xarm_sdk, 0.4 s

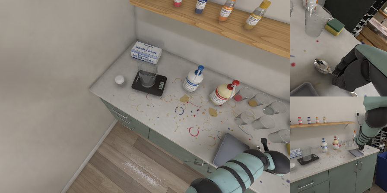R 550 -482 21, 8 3 -100, 30 -95 0, 2, tips 15 38 125, 21 55 126, 5 55 126, -11 52 122, -29 50 110. Base. Camera 254 32 724, 39 23 -89, 52 -86 0
arm.set_servo_cartesian([550.0, -482.4, 21.3, -180.0, -4.8, 17.5])
arm.set_gripper_position(16)
arm.move_thumb(15.4, 38.2, 124.8)
arm.move_index(21.1, 55.2, 126.0)
arm.move_middle(5.0, 54.9, 125.7)
arm.move_ring(-11.2, 52.2, 122.2)
arm.move_little(-28.7, 50.0, 109.7)
base.move(0.0, 0.0, 0.0)

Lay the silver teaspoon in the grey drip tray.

arm.set_servo_cartesian([546.6, -470.7, 67.6, -180.0, -4.9, 18.2])
arm.set_gripper_position(0)
arm.move_thumb(16.0, 44.8, 123.0)
arm.move_index(21.1, 50.3, 124.0)
arm.move_middle(5.0, 52.8, 124.9)
arm.move_ring(-11.2, 51.0, 121.6)
arm.move_little(-29.1, 49.8, 109.7)
base.move(0.0, -0.1, 0.0)
